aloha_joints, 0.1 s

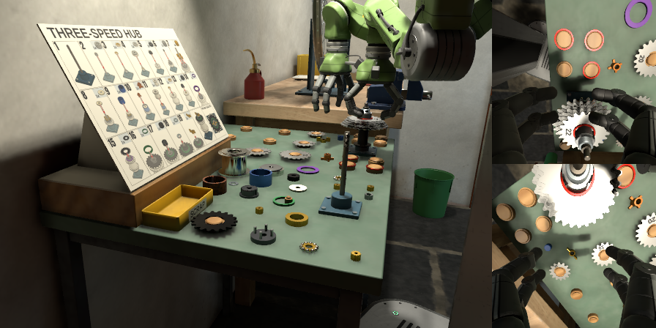R joints -33 -26 56 80 124 142 72, 366 -16 919, 0 -1 -100, 8 100 -1, 90, tips 19 -53 147, 18 53 147, -18 54 147, -18 -53 147. L joints -47 -44 33 122 123 144 12, 208 62 912, 0 0 -100, 93 37 0, 42, tips 18 29 130, 18 -29 130, -18 -29 130, -18 28 130. Torso joints 794. Base. Camera -244 1046 1111, 64 -71 -30, -74 -67 1
[-0.814, -0.760, 0.573, 2.129, 2.145, 2.517, 0.201, 0.33, 0.018, 0.029, 0.130, 0.018, -0.029, 0.130, -0.018, -0.029, 0.130, -0.018, 0.028, 0.130, -0.571, -0.462, 0.985, 1.391, 2.165, 2.477, 1.256, 0.71, 0.019, -0.053, 0.147, 0.018, 0.053, 0.147, -0.018, 0.054, 0.147, -0.018, -0.053, 0.147, 0.794, 0.000, 0.000, 0.000]

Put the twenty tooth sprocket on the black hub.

[-0.780, -0.808, 0.370, 2.242, 2.323, 2.268, 0.346, 0.34, 0.018, 0.029, 0.130, 0.018, -0.029, 0.130, -0.018, -0.029, 0.130, -0.018, 0.029, 0.130, -0.690, -0.323, 0.874, 1.341, 2.209, 2.427, 1.414, 0.71, 0.019, -0.052, 0.147, 0.018, 0.053, 0.147, -0.018, 0.054, 0.147, -0.018, -0.052, 0.147, 0.794, 0.000, 0.000, 0.000]
